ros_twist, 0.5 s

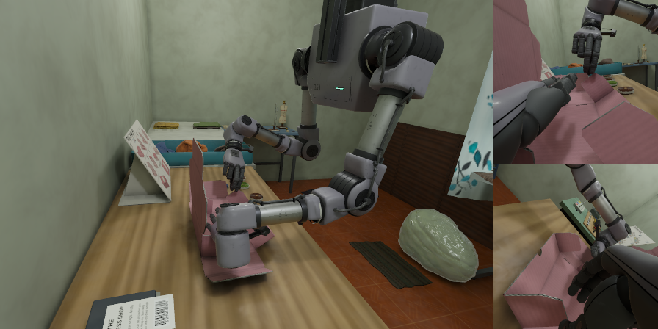R 339 -129 884, 23 19 -96, 2 98 20, 31, tips 15 24 124, 23 70 125, 5 70 125, -11 40 66, -27 38 59. L 371 80 813, -44 -49 -75, -30 87 -39, 30, tips 55 -104 74, 30 -143 97, 5 -153 102, -20 -145 97, -44 -122 85. Base. Camera 564 726 1256, -29 -91 -31, -96 28 6

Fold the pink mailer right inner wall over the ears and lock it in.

right_twist: {linear: {x: -0.004, y: 0.000, z: -0.036}, angular: {x: 0.01, y: 0.01, z: 0.00}}
right_gripper: {position: 0.029}
right_thumb: {thumb_x: 0.000, thumb_y: 0.005, thumb_z: 0.000}
right_index: {index_x: 0.000, index_y: -0.003, index_z: 0.000}
right_middle: {middle_x: 0.000, middle_y: -0.005, middle_z: 0.000}
right_ring: {ring_x: 0.000, ring_y: 0.000, ring_z: 0.000}
right_little: {little_x: 0.000, little_y: 0.000, little_z: 0.000}
left_twist: {linear: {x: 0.000, y: 0.000, z: 0.000}, angular: {x: 0.00, y: 0.00, z: 0.00}}
left_gripper: {position: 0.030}
left_thumb: {thumb_x: 0.000, thumb_y: 0.000, thumb_z: 0.000}
left_index: {index_x: 0.000, index_y: 0.000, index_z: 0.000}
left_middle: {middle_x: 0.000, middle_y: 0.000, middle_z: 0.000}
left_ring: {ring_x: 0.000, ring_y: 0.000, ring_z: 0.000}
left_little: {little_x: 0.000, little_y: 0.000, little_z: 0.000}
cmd_vel: {linear: {x: 0.000, y: 0.000}, angular: {z: 0.000}}
